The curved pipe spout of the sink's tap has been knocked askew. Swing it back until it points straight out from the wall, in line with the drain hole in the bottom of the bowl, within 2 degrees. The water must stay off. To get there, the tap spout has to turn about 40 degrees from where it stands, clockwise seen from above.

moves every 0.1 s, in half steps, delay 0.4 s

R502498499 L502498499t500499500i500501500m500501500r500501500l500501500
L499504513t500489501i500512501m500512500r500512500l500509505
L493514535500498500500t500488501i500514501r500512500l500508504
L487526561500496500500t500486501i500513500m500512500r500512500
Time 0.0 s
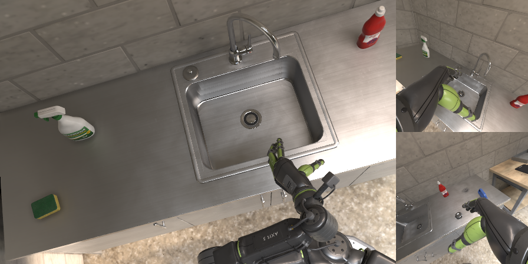C570 R654764304430566526544512589096t515488623i521606624m504606625r487607622l472604602e707787227 L521757317535565567588502453096t515512623i521394624m504394625r487393622l472396602e466764246

L485536582500494500500t500487500i500512500m500512500r500512500l501511503
L484540593500494500500t500489500i500505500m500512500r500512500l500506502
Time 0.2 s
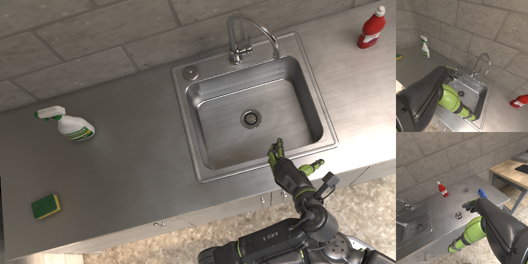C570 R654764304430566526544512589096t515488623i521606624m504606625r487607622l472604602e707787227 L521757317534565567588502453096t515511623i521396625m504395625r487394622l472397603e466764246

L485540595500494500500t500495500i500505500m500505500r500505500l500505501
L486540594502492499500i500501500r500503500l499501499
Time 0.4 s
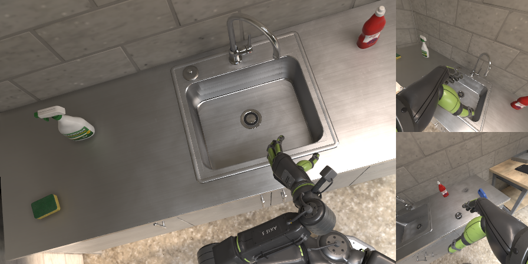C570 R654764303430566526544512589096t515488623i521606624m504606625r487607622l472604602e707787227 L519760324534566568589502454077t515500624i521409625m504406625r487406622l472406607e465765250

L486540594502492499500t500493500i500506500m500501500l499500499
L486538594502492499500t500501500i500501500m500501500l499498498
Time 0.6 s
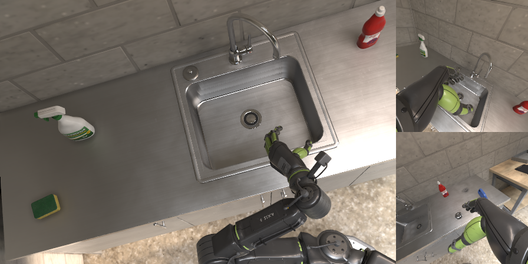C570 R654764304430566526544512589096t515488623i521606624m504606625r487607622l472604602e707787227 L517765335532566568590502456062t515492624i521415625m504414625r488414622l473414610e465766256

L487540595499492498500t500492500i500504500m500503500l499497498
L490540596499492498500t500502500i500499500
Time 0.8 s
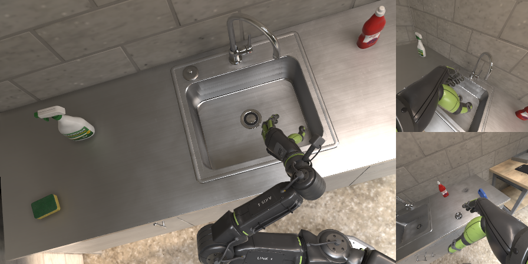C570 R654764304430566526544512589096t515488623i521606624m504606625r487607622l472604602e707787227 L515770346530566569591502458059t515490624i521416625m504415625r488415622l473417611e465766262

L493538596502490499500m500501500
L496538597502490499500
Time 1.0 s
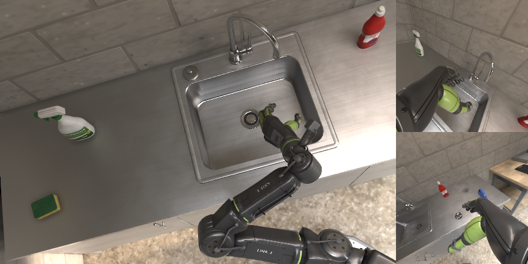C570 R654764304430566526544512589096t515488623i521606624m504606625r487607622l472604602e707787227 L513775356529566569592501461054t515487625i521419625m504416625r488417622l473417611e466767268

L497538598502490499500
L497530578502490499500e527564579
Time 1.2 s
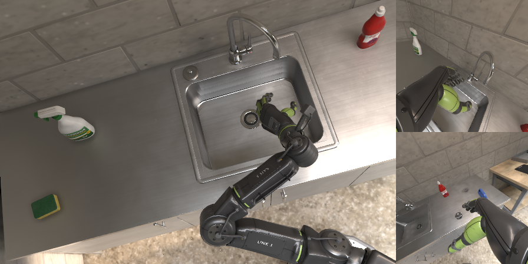C570 R654764304430566526544512589096t515488623i521606624m504606625r487607622l472604602e707787227 L511778365527567569593501463052t515486625i521419625m504417625r488417622l473416609e466767272

L496520550502492499500e520556552
L495512531502494499500e513516525
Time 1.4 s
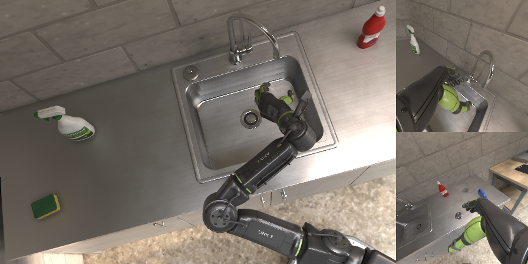C570 R654764304430566526544512589096t515488623i521606624m504606625r487607622l472604602e707787227 L510783376525567570594501466055t515488625i521418625m504418625r488417622l472415609e468770281

L499510526500494500500e513468511
L503510528500494500500
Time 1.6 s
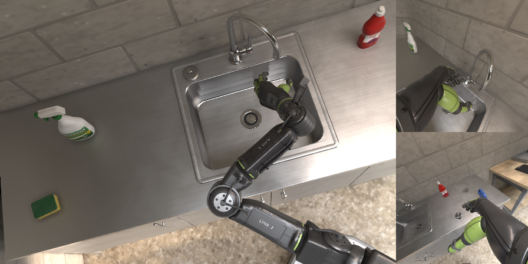C570 R654764304430566526544512589096t515488623i521606624m504606625r487607622l472604602e707787227 L510788388522567571595501469055t515489625i521418625m504418625r488417622l472415609e472780295

L506512533500496500500
L506512533500496500500
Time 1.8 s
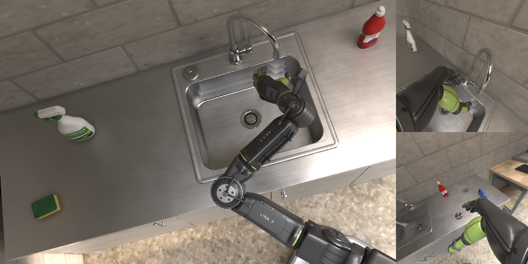C570 R654764304430566526544512589096t515488623i521606624m504606625r487607622l472604602e707787227 L509790392521567571596500471056t515489625i521418625m504418625r488417622l472415609e474782298

L504508519
hold
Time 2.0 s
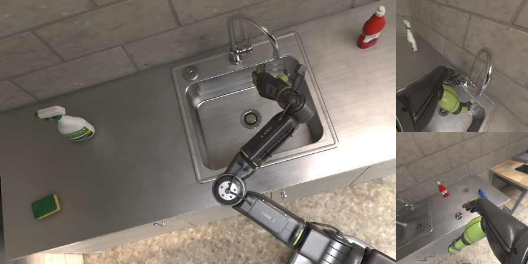C570 R654764304430566526544512589096t515488623i521606624m504606625r487607622l472604602e707787227 L510791395519567572596501473056t515489625i521418625m504418625r488417622l472415609e475776299

hold
hold
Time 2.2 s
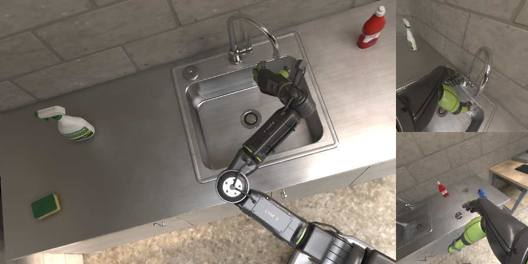C570 R654764304430566526544512589096t515488623i521606624m504606625r487607622l472604602e707787227 L510793400518567572597501475056t515489625i521418625m504418625r488417622l472415609e478771300

hold
hold
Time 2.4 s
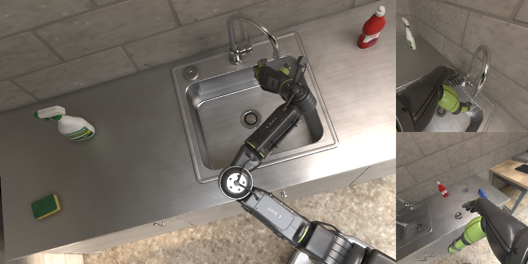C570 R655764304430566526544512589096t515488623i521606624m504606625r487607622l472604602e707787227 L510794401518567572597501475056t515489625i521418625m504418625r488417622l472415609e479770301

L502496496
L503494493
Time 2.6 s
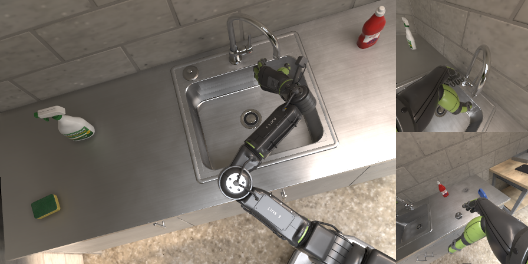C570 R654764304430566526544512589096t515488623i521606624m504606625r487607622l472604602e707787227 L510793401518567572597501475056t515489625i521418625m504418625r488417622l472415609e478770301

hold
hold
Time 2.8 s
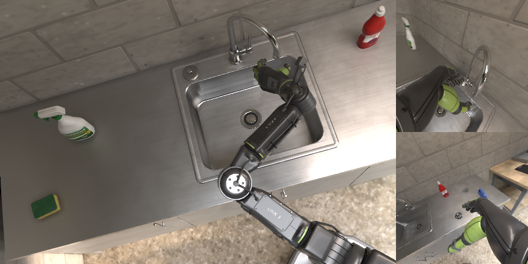C570 R654764304430566526544512589096t515488623i521606624m504606625r487607622l472604602e707787227 L510793400518567572597501475056t515489625i521418625m504418625r488417622l472415609e478770301

hold
hold
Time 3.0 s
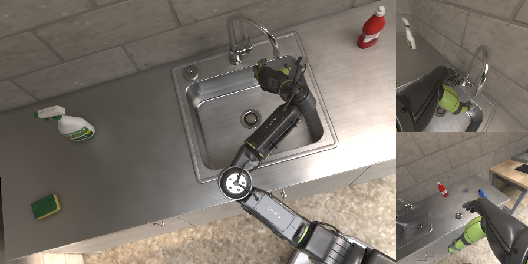C570 R654764304430566526544512589096t515488623i521606624m504606625r487607622l472604602e707787227 L510793400518567572597501475056t515489625i521418625m504418625r488417622l472415609e478770301

L502506516500494500500t500498500i500501500m500501500r500502500l500502500
L505514538499490498500t500492500i500504500m500502500r500505500l500505500
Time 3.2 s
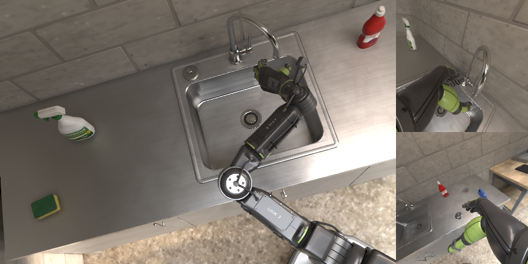C570 R654764304430566526544512589096t515488623i521606624m504606625r487607622l472604602e707787227 L511793400518567572597501475056t515489625i521418625m504418625r488417622l472415609e478770300

L510518547497490500500t500498500i500501500m500501500r500505500
L510518545499490498500t500493499i500505499m500503499r500506500l500505500
L510516537500492500500t500497500i500505500m500505500l500504500
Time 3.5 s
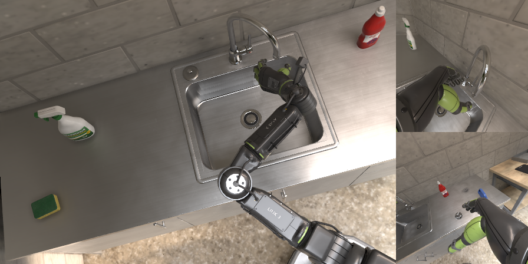C570 R654764304430566526544512589096t515488623i521606624m504606625r487607622l472604602e707787227 L510793401518567572597501476055t515489625i521418625m504418625r488417622l472415609e480768301

L505512528500494500500t500491500i500510500m500511500r500509500l500509500
L503504518500496500500t500490500i500511500m500511500r500512500l500512500
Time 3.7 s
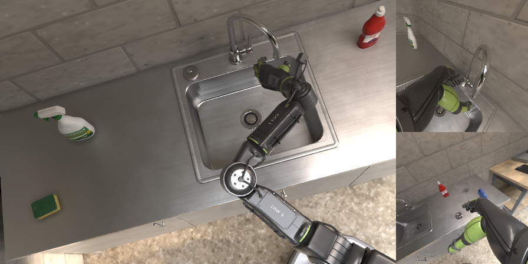C570 R654764304430566526544512589096t515488623i521606624m504606625r487607622l472604602e707787227 L511795406515567572598500480050t515484625i521420625m504419625r488420622l472419609e485763305

L501502509t500489500i500512500m500512500r500512500l500512500
Lt500490500i500511500m500512500r500511500
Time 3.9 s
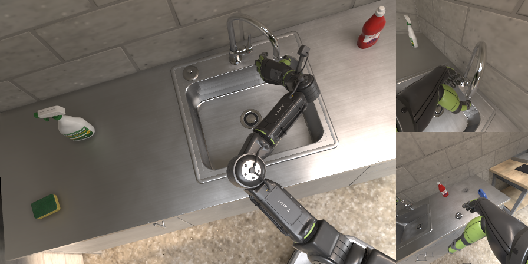C570 R655764304430566526544512589096t515488623i521606624m504606625r487607622l472604602e707787227 L512798411513568573599500483046t515482624i521422625m504420625r488423622l472421609e491761309

Lt500499500i500501500m500501500r500503500
Lt501493498i500501499m500498499
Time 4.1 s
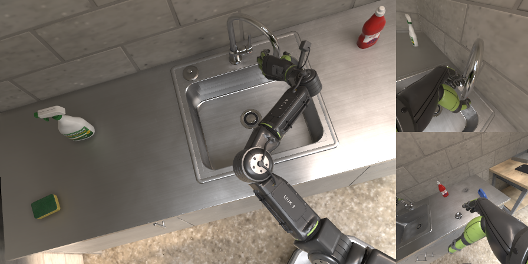C570 R654764304430566526544512589096t515488623i521606624m504606625r487607622l472604602e707787227 L513799414511568573599500485035t515478624i521428625m504427625r488428622l472427609e493760311

Lt501485494i500505497m500500498
Lt502481493i499508497m500503498
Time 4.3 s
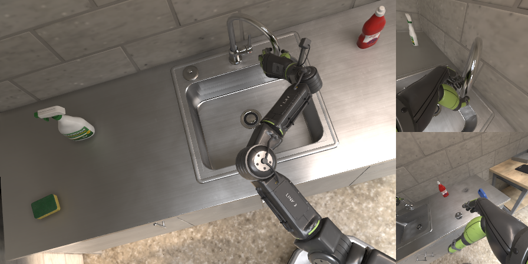C570 R654764304430566526544512589096t515488623i521606624m504606625r487607622l472604602e707787227 L513799415511568573599500485025t515473624i521434625m504432625r488435622l472433609e494760311

Lt502484494i499509497
L496496495t502483495i499511497m500506499r500502500l500502500
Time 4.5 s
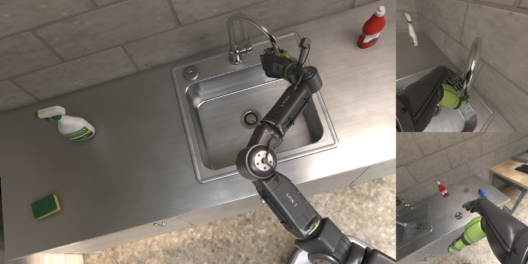C570 R654764304430566526544512589096t515488623i521606624m504606625r487607622l472604602e707787227 L513799415511568573599500485020t515472625i521436625m504436625r488439622l472436609e494760311

L488494487500504500500
R499498496 L478494476502510499500t503483495i500511497
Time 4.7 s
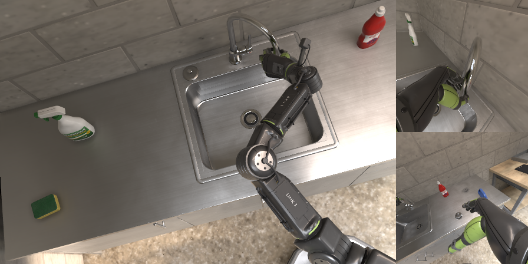C570 R654764304430566526544512589096t515488623i521606624m504606625r487607622l472604602e707787227 L513800415511568573599500485019t515469624i521436625m504435624r488438622l472436609e494760311

L463494463502518499500t503482494
L453492455503522500500m500504498e416594452
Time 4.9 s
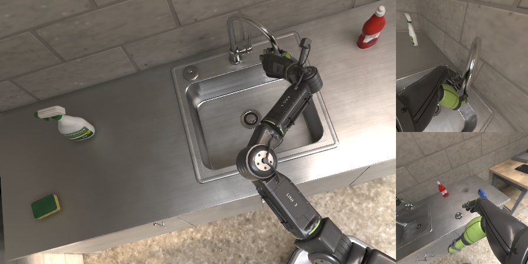C570 R655764304430566526544512589096t515488623i521606624m504606625r487607622l472604602e707787227 L513800415511568573599500485017t515468623i521436625m504435624r488438622l472436609e494760311

L454490460503522500500e429640463
Re500500500 L459488468503520500500e463672483
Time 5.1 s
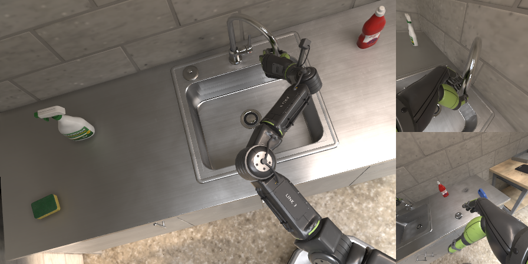C570 R655764304429566526544512589096t515488623i521606624m504606625r487607622l472604602e707787227 L512799414512568572599500483017t514469624i520437625m504436625r488439622l472438609e489762309

L456488470503518500500e496674495
L448488469503520500500t507482494m501505498e516652491
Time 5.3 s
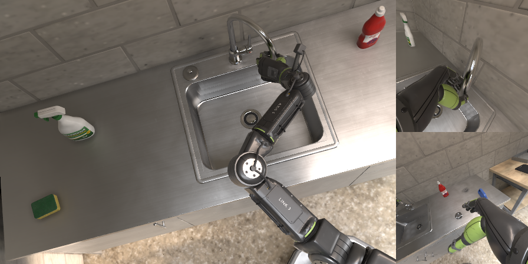C570 R654764304429566526544512589096t515488623i521606624m504606625r487607622l472604602e707787227 L507800410518568571597500476017t513469624i521437625m504436625r488440622l472438609e480772303

L441490469504520502500
L441490473504518502500
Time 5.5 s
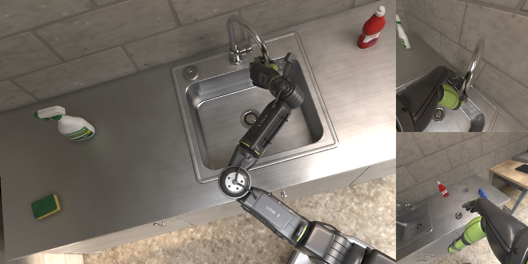C570 R654764304430566526544512589096t515488623i521606624m504606625r487607622l472604602e707787227 L502800405524568569595499468017t512468623i521437625m503436625r488440622l472438609e475792301

L450490479503516500500
L465492486503512500500
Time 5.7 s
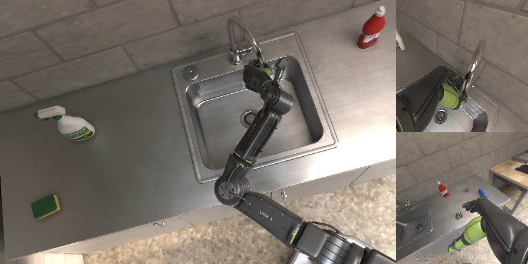C570 R654764304430566526544512589096t515488623i521606624m504606625r487607622l472604602e707787226 L498800403530568567592499461017t512468623i521437625m503436625r488440622l472438609e477809300

L479492491501506502500t508483495m500506498
L493492493
